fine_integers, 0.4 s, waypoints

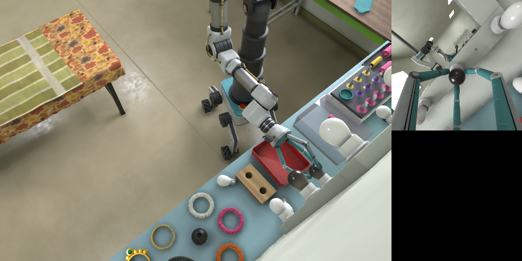R 742 -126 205, 94 34 0, 7 -19 -98, 43, tips 0 -27 200, 24 14 199, -24 14 199. Base. Camera 973 -588 1194, -46 12 -88, 32 95 -4
74196,-12609,20546,-14696,8275,-11045,4263,0,-2734,19964,2423,1417,19946,-2396,1398,19936,0,0,0

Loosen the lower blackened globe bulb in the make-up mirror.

74207,-12615,20481,-15328,7488,-11916,2275,0,-712,19374,44,12,19176,-161,101,19180,-5,-11,0
